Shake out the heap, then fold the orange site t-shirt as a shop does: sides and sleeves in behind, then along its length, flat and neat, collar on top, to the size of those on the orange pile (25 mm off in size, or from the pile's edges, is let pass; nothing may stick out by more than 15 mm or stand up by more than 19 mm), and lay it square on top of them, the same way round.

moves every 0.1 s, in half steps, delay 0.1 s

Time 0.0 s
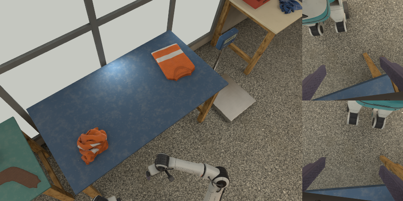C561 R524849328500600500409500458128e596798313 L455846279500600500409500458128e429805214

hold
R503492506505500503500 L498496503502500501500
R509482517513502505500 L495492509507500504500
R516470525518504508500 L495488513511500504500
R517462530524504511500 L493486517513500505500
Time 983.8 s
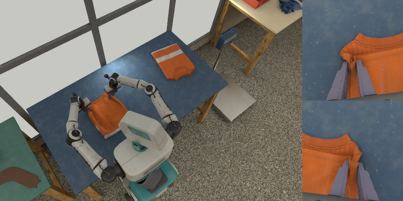C561 R430921495476597494576522562019e512843467 L389921464512597522578477558018e395839377

R495502497494498506500 L503502504506500494500
R496504500493500508492 L503504504505502491493
R496504500493500508492 L503504504505502491493
R496504500492498509495 L503504502508500491500
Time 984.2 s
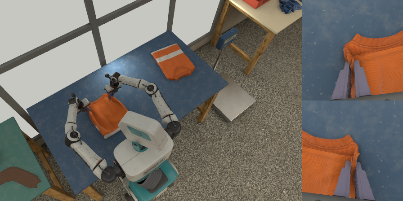C561 R429921495471595490574529561009e514845468 L390921465517595526577471556008e393841376

R495504497490498513495 L503504502512502486500
R495504497488498516500 L503504504513502485500
R497504498491498511500 L503504504509502489500
hold
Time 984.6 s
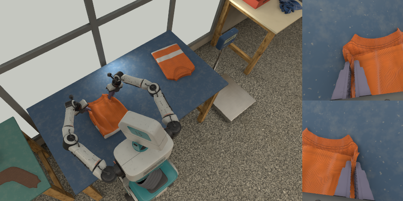C561 R428921494463591483570540560008e518847470 L391921465526591533575459552008e390844372

hold
hold
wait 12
R498500499499500502500 L502500501
R498498499500500504500 L502498501503500499500
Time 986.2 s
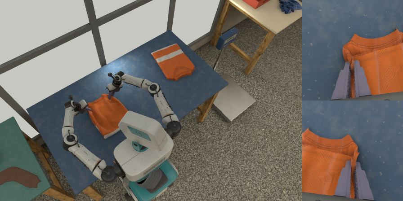C561 R428921494463591482569540560008e518847470 L391921465527591533575459552008e389844372

R498494499499500506500 L503496499504498497500
R500490500498500508500 L501492498505498496500
R501490498498500508500 L500490500506500497500
R501488498500500509500 L501488498506500497500
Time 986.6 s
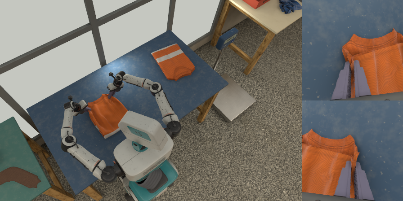C561 R428919494458589482567544559008e522847472 L391919465528589536574456551008e387843369

R501486498500500509500 L501488498506500497500
R501486498497502510500 L501486498508500498500
R501486498496500511500 L503486499509500496500
R502486497498498512500 L501484498512500495500
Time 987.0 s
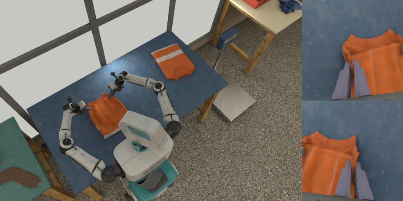C561 R429916494452585481564550558008e528847473 L392916465530586542572451548008e385843364

R503482495498498515500 L502482497515500494500
R503482495497498517500 L503480495517502494500
R503480495498498520500 L505480496517504494500
R503480495497498521500 L503482495517502494500
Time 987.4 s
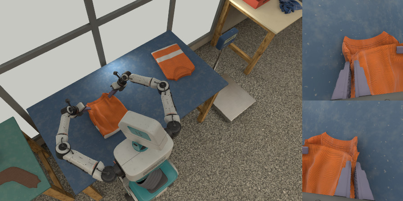C561 R429912493442579479557558559008e536848475 L392912464534579551571443541008e381844357

R505478496497496521500 L504480493518502492500
R506478494497496521500 L506478494518502492500
R507478492496498519500 L506476494520502493500
R506476494496498519500 L507476492520504493500
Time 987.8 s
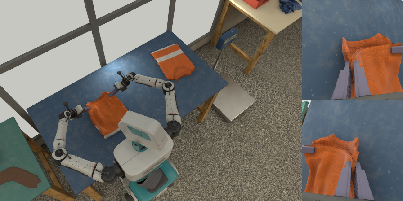C561 R430907491431568477546567559008e545852476 L393907463539569561568434531008e377847348

R507476492498496520500 L505476491519504495500
R507476492500496521500 L505476491519504495500
R508476491503496520500 L507476492518504496500
R508476491503494520500 L508478491517506498500
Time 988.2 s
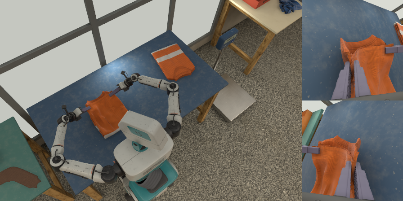C561 R432902490422558475535572560008e552855476 L394902461543558569566428519008e376851341

R508476491503492520500 L508476491519506499500
R508476491504494518500 L508476491519506499500
R507476488504494518500 L510476490519506499500
R507478488502494517500 L509478489517506498500
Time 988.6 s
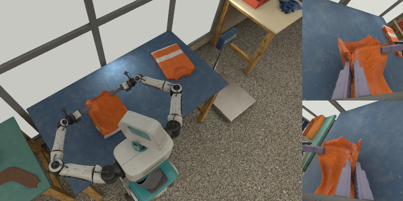C561 R433897487416547473522574563008e558859475 L396897458547548574567426506008e375854334

R508478491503494515500 L509478489516506500500
R509478489503494515500 L510478490516506500500
R509480489503496515500 L509478489514504499500
R508480491503496515500 L508480491514504499500e500504479
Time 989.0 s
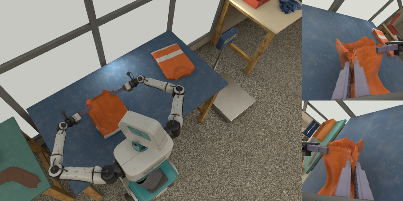C561 R435892485412538471511575566008e563862473 L398892456550539578566425495008e375858329

R508480491504496514500 L507480492514504499500e500502484
R508482491502496513500 L508484491512504500500e501510487
R506484490501496510500 L508486491509504500500e502512485
R506486494502496508500 L505486491509502500500
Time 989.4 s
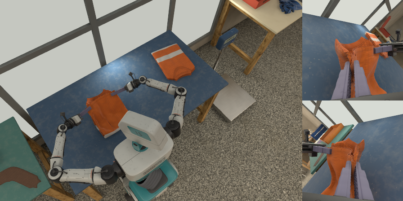C561 R437888483410531469502574568008e566864472 L400888454552532580566426487008e375859326

R505492496502498505500
L502498501503502499500
hold
L500500500
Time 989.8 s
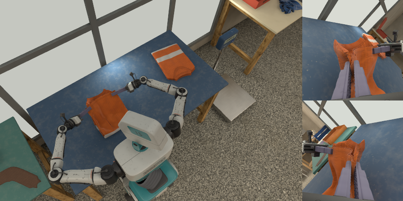C561 R437887483410529469500573568008e567865472 L400887454552529580566427484008e375860326

hold
hold
R498500499
R499500497
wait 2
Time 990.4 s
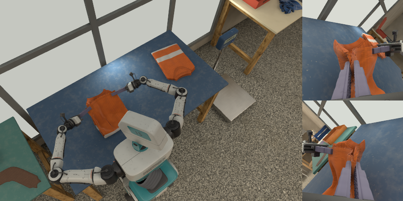C561 R437887482410529469500573568008e567865472 L400887454552529580566427484008e375860325

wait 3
R504492497503498504500 L505494496503502502500
R507484492505496507500 L508486491508502502500
R509482489506496510500 L509482489511504504500
R510480487507494513500 L510480487513506505500
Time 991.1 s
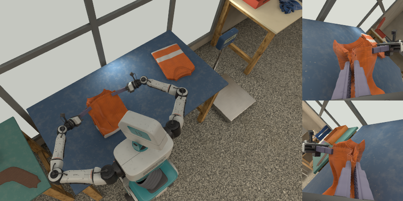C561 R438885481409527468497572570008e568865471 L401885452553527580567428480008e375861323

R511478488508494514500e514500496 L510478487513506505500
R512476486508494514500e516498495 L511476485514506503500
R513474485508492514500e515504494 L512474484516506504500
R514476483508492514500e513510493 L513476482515506506500
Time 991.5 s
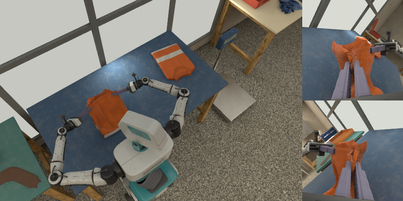C561 R441880478408520466487566574008e572866470 L403880449556521580568433470008e375862320

R514472483510492515500 L514472483518508505500
R515470481509492517500 L515472481518508505500
R515472481509492517500 L513472480518508505500
R517470482511492518500 L516470479519508506500
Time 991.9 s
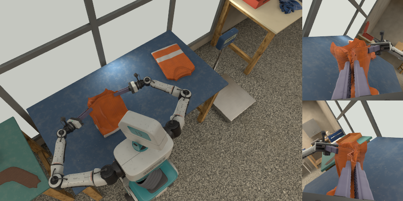C561 R444874474408512462476559577008e575867469 L406874445559513580569441459008e376864316

R518470480511492518500 L516470479519508506500
R516470479511492518500 L517468478519508506500
R517468478512492516500 L517468478518508508500
R519470479513492514500 L517470478518508508500
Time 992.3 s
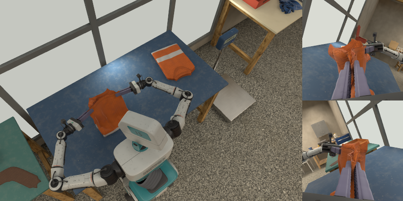C561 R448868470410504458465548580008e577869467 L410868440563505577569451447008e377865313

R520470477513492514500 L520470477517508510500
R518470476513492514500 L518472476516506509500
R518470476513492514500 L518470476516506509500
R519470474513492514500 L518468476516508509500
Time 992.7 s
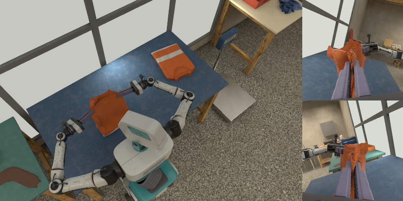C561 R452861465412500453456536582008e580869466 L414861435567500575570464438008e377865310

R520470477513494514500 L520470477516508509500
R520470477513492514500 L518470476517508510500
R518470476513492514500 L518470476517508510500
R517470478513492514500 L517472478516506509500
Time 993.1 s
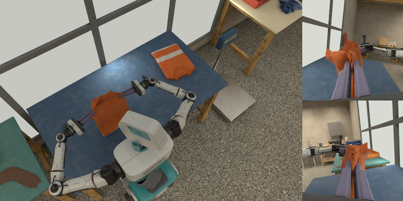C561 R456855460415496448449523583007e582868465 L418854430571496570568477430008e378865308

R516470479514494512500 L516470479514506508500
R516470479512494511500 L516470479511506509500
R516472479509496509500 L516470479509504508500
R515472481508496507500 L515472481510504506500
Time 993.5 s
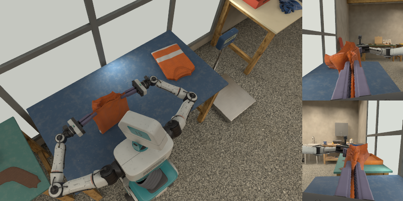C561 R460848455417494444444511582007e584867464 L421848425574494567566489426008e378863305

R514472483508496507500 L514472483509504505500
R513474485508496507500 L513474485506504506500
R513474485506496506500 L513474485506504506500e500484488
R512474484506498506500 L511476485509502505500
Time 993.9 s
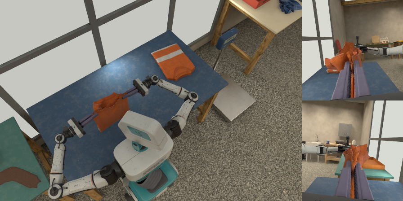C561 R463842451419493442441504581007e585866464 L425842421576494565564496424008e378861304

R511476485506498506500 L511478485509502505500
R510478487506496506500 L511478485507504504500
R510478487506496506500 L509478489505504503500
R509480489506498506500 L509478489504502505500
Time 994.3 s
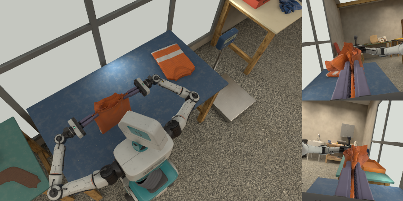C561 R465837448420493440440498580007e586864464 L427837418578493563563502422008e378859303

R509480489506498506500 L509480489504502505500
R508482491504498505500 L508482491505502503500
R507484492505498503500 L508484493505502503500
R506486494 L507486492505502503500
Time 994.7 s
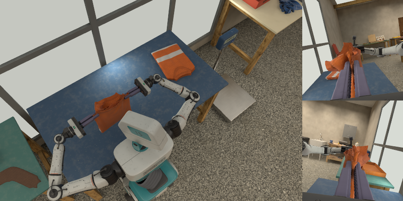C561 R467833446421493439439493579007e587863464 L428833416579493561562507422008e378858302

R503492495
R501498498501500503500 L500498500
hold
hold
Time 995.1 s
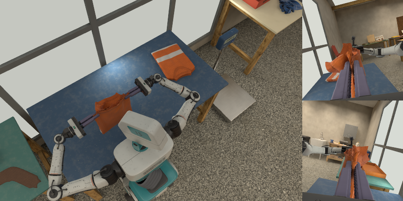C561 R467832445422493438439491579007e587863464 L429832415579493561561509421008e378858302

hold
hold
hold
hold
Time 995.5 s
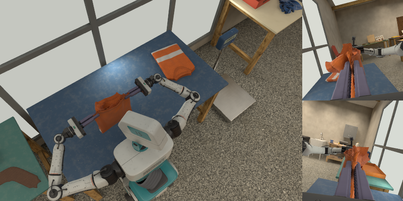C561 R467832445422493438439491579007e587863464 L429832415579493561561509421008e378858302

hold
hold
hold
hold
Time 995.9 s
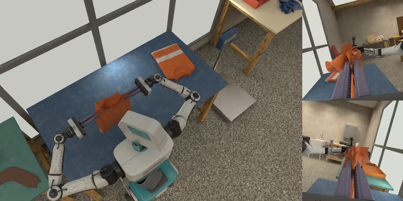C561 R467832445422493438439491579007e587863464 L429832415579493561561509421008e378858302

hold
hold
hold
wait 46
B495500500
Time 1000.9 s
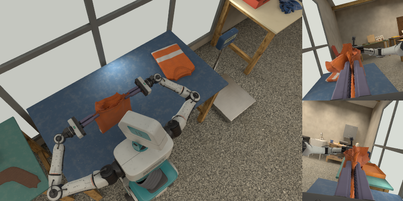C561 R467832445422493438439491579007e587863464 L429832415579493561561509421008e378858302

B485500500
B472500500
B460500500
B450500500
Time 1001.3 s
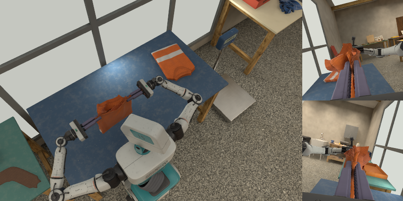C561 R474832437422493438439491579007e593863455 L436832407579493561561508421008e385858294

L502498497 B443500500
B440500500
B440500500
B444500500
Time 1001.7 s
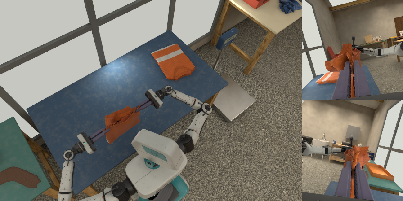C561 R490832416422493438439491579007e609863434 L452832386579493561561509421008e400858273

B452500500
B462500500
B474500500
B488500500
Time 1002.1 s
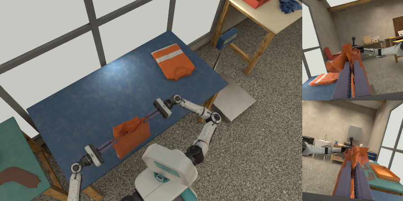C561 R501831401422493438439491579007e620863420 L462831371579493561561509421008e411858259

R498500503500498500500
hold
hold
hold
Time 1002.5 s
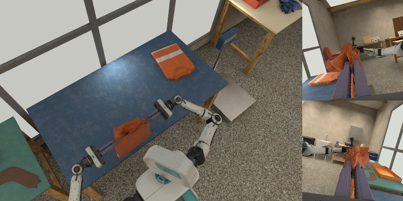C561 R500832401422493438438491578007e619863420 L462832371579493561561508421008e411858258

hold
hold
hold
hold
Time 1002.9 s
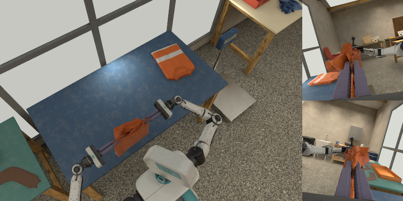C561 R501832401422493438438491578007e620863420 L462832371579493561561509421008e411858258

hold
hold
hold
hold
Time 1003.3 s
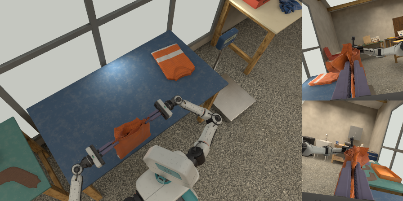C561 R501832401422493438438491578007e620863420 L462832371579493561561509421008e411858258

hold
hold
hold
hold
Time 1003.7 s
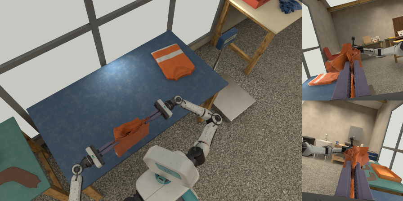C561 R501832401422493438438491578007e620863420 L462832371579493561561509421008e411858258

hold
hold
hold
hold
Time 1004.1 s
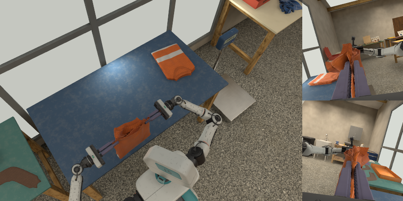C561 R501832401422493438438491578007e620863420 L462832371579493561561509421008e411858258

B501500498
B501500494
B500500487
B500500480
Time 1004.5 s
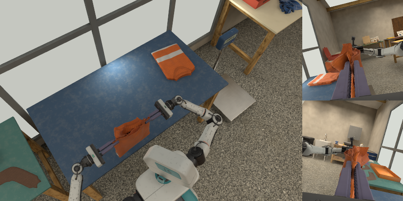C561 R502832402421493439440491579007e622863419 L463832373580493559560509420008e410858261

B500500474
B500500467
R502500501 L502500501 B500500461
B500500455
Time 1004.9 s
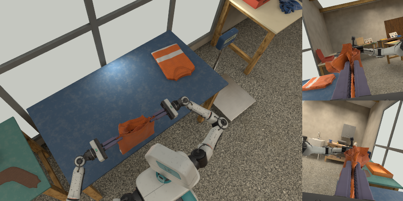C561 R512832405415493447448491585007e632863410 L470832380586493551552509415008e406858274

B500500449
B500500444
B500500439
B500500435
